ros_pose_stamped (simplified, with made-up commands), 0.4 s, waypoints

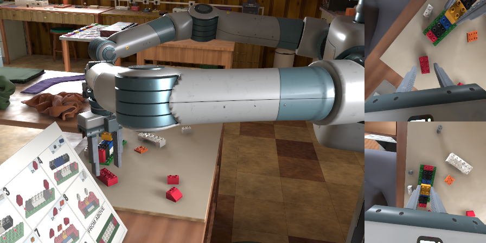R 732 45 80, 0 0 -100, -100 -7 0, 30. L 664 195 57, 0 0 -100, -53 -85 0, 58. Base. Camera 254 974 580, 23 -89 -41, -96 -26 3
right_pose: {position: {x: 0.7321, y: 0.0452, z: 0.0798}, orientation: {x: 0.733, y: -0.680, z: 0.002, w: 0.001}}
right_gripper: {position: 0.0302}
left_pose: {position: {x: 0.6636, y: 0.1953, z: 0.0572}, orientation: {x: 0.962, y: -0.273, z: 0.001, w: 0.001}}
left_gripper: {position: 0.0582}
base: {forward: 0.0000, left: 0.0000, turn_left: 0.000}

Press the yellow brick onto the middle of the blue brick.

right_pose: {position: {x: 0.7300, y: 0.0449, z: 0.0765}, orientation: {x: 0.732, y: -0.681, z: 0.002, w: 0.001}}
right_gripper: {position: 0.0205}
left_pose: {position: {x: 0.6643, y: 0.1952, z: 0.0564}, orientation: {x: 0.962, y: -0.273, z: 0.000, w: 0.001}}
base: {forward: 0.0001, left: 0.0000, turn_left: 0.000}
